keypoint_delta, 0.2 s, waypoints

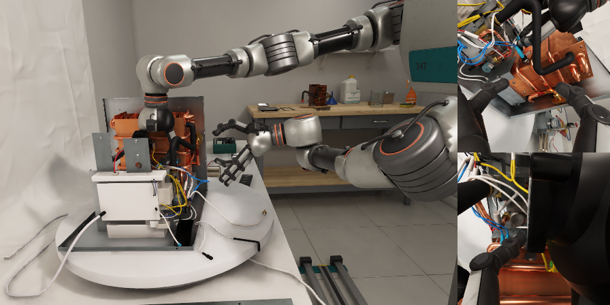R -197 227 783, -6 100 4, -99 -6 -14, 19, tips 0 -19 145, 23 107 124, 0 18 147, -23 103 129. L -32 195 807, -96 20 18, -5 -81 59, 64, tips 0 40 143, 23 -102 130, 0 -42 145, -23 -102 129. Base. Camera 475, -1 26 97, 100 3 0

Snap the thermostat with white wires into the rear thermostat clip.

R499501499506500502494499500t500500500i500504494m500506501r500500500 L499500500497450536504551463t500533504i500501500m500468501r500500500 B500500500
